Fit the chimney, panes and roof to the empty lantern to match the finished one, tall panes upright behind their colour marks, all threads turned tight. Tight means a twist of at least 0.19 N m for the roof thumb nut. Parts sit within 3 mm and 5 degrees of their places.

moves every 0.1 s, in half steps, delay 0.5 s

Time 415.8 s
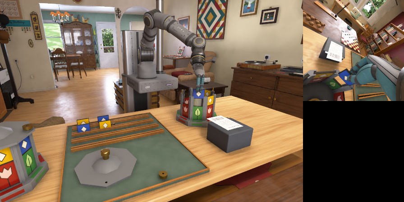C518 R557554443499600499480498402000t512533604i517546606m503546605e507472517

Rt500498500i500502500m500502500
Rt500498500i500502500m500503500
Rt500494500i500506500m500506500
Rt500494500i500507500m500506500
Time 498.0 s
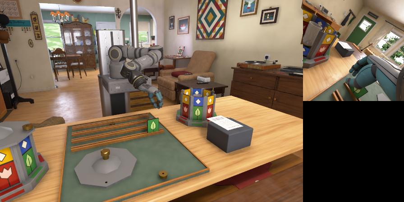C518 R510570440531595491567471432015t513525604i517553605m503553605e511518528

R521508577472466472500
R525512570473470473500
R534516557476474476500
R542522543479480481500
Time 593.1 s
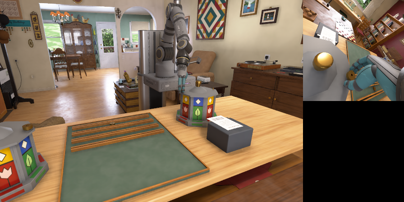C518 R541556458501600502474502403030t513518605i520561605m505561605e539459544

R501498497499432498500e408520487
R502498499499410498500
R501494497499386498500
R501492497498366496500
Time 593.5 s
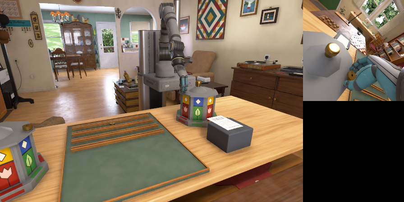C518 R541556458500600502511502401030t513518605i520561605m505561605e528459543

R498492496498354496500
R496494497498350496500
R496498500499348498500
R496500500499348498500
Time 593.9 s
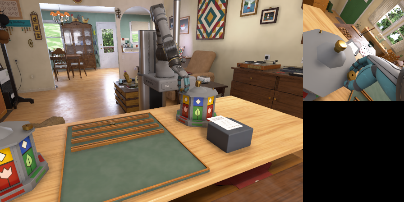C518 R541556458499600502547502412030t513518605i520561605m505561605e514461541

R496502502500348500500
R497502504500350500500
R499502503501350502500
R499500503501348502500
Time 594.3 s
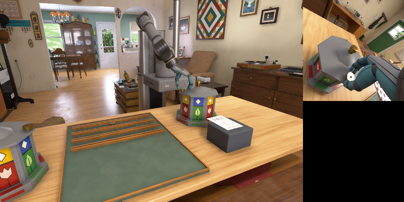C518 R541555458500600501595501468030t513518605i520561605m505561605e496473533

R499500503501354502500t500504500i500496500m500496500
R501498502501374502500t500510500i500491500m500490500
R501498502502404504500t500503500i500499500m500499500
R501498502502440504500t500508498i500497499m500497498
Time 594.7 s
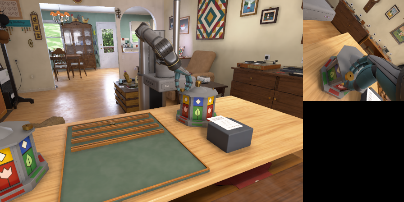C518 R541555458500600499589500545030t513518605i520561605m505561605e495489518

Rt501513496i500496498m500496497
Rt501516495i499493498m500493497
hold
Rt500515495
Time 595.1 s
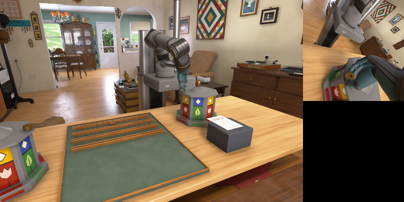C518 R540555458501600499535501594021t513522605i520555605m505555606e508498507

hold
hold
R504496503498522501500
R504498503498548501500i500496499
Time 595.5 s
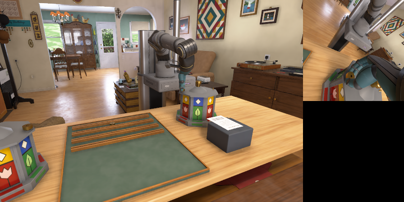C518 R540555458500600500517500599017t514524604i519553604m505554604e513500505

R505498504498586501500
R505498502500616500500
R505496502500638500500e409450563
R505496502499650498500
R505496502499654498500
R505498502499654498500t500510498i500499500m500497500
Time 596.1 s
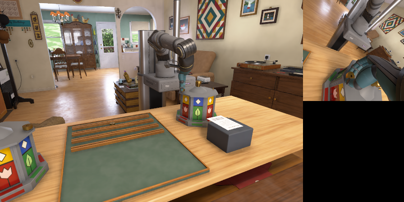C518 R540555458499600500524500597017t514524604i519553604m506554604e512499505

R504498500501652497500t500511497
R504498500501652497500t500513497i499498500m499496499
R502498499501652497500t501516495i499497499m499495498
R502500499500652500500t501517495
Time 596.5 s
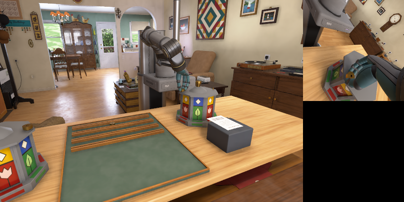C518 R540555458499600499577501563017t514524604i520553604m506554604e500493512

R502502499500648500500t502518495i500496499m500493498
R500502500499642503500
R497500499498622501500
R497498499496596502500i499496499m500492497
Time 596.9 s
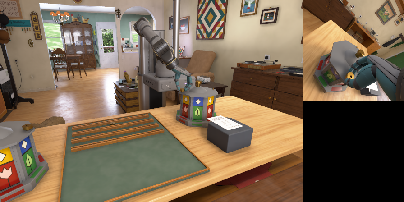C518 R541555458499600500599501488018t513523604i520552604m506554605e493479527

R499498498497574499500t502515495e600476523
R499498498497562499500
R499498498499558498500
R500498500500560500500e573498512
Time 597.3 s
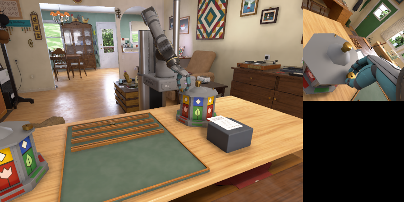C518 R541556458499600502562502421016t513525604i520552604m505554605e506464539

R500498500501568502500
R497498499499576503500
R497498499497582504500
R496498497497600504500t502513496i499493498m499489496
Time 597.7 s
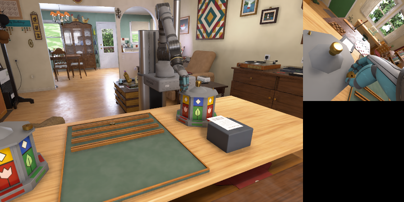C518 R541555458500600501519501402016t513526604i520553605m505555605e524459543

R495498498500620504500
R496498500500638504500
R496498502500648504500
R497498504499650503500
